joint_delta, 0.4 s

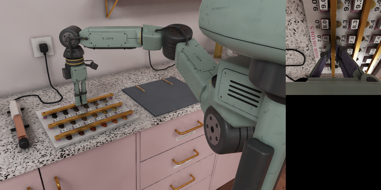R joints 25 108 -95 79 -71 89 143, 795 152 50, -1 0 -100, -100 0 1, 12. Torso joints 565. Base. Camera 0 416 476, 73 -52 -45, -58 -82 1

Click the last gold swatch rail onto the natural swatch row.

R500495497503496495496488 B500500500
